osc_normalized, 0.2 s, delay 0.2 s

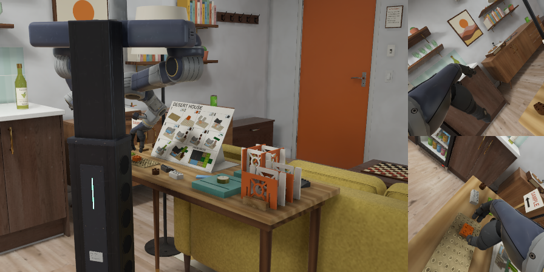R 522 178 64, -6 4 -100, 43 90 1, 41, tips 15 19 124, 24 74 125, 6 74 125, -10 41 63, -21 39 57. L 528 470 212, 50 29 -82, -71 -41 -57, 96, tips 15 12 123, 23 -106 124, 6 -106 125, -10 -40 67, -21 -39 60. Base. Camera -1266 -660 523, 94 27 -20, 27 -96 0

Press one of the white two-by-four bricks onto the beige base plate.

[0.032, -0.175, 0.191, -0.022, 0.002, -0.065, -0.39, 0.000, -0.083, 0.000, 0.000, 0.087, 0.000, 0.000, 0.085, 0.000, 0.000, -0.003, 0.008, 0.000, 0.000, 0.000, 0.000, 0.000, 0.000, 0.000, 0.000, 0.000, -1.00, 0.000, 0.000, 0.000, 0.000, 0.000, 0.000, 0.000, 0.000, 0.000, 0.000, 0.000, 0.000, 0.000, 0.000, 0.000, 0.000, 0.000, 0.000]
